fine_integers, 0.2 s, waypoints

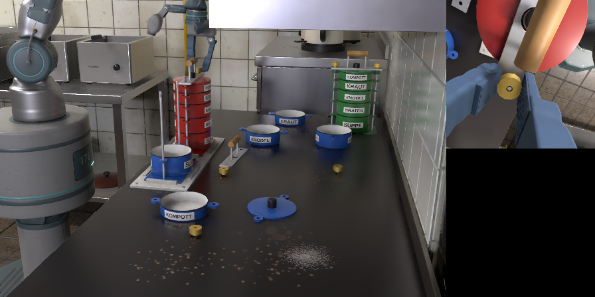R 481 126 237, -7 0 -100, -100 -1 7, 23. Base. Camera 770 -1426 505, -12 94 -32, 99 13 0
48102,12563,23712,21949,-21758,-756,2298,0,0,0

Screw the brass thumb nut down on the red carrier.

48570,13631,23712,10943,-29157,-1086,3312,-23,101,2
